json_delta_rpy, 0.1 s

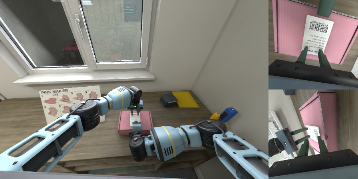R 433 2 118, 83 5 -56, -56 -2 -83, 30. L 544 11 89, -6 0 -100, -4 100 0, 36. Base. Camera 118 3 679, 78 3 -63, 3 -100 0

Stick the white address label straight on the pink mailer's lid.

{"right": {"position": {"x": -4.6, "y": -19.6, "z": 8.8}, "rotation": {"roll": 0.0, "pitch": 1.0, "yaw": 0.0}, "grip": 0.56}}
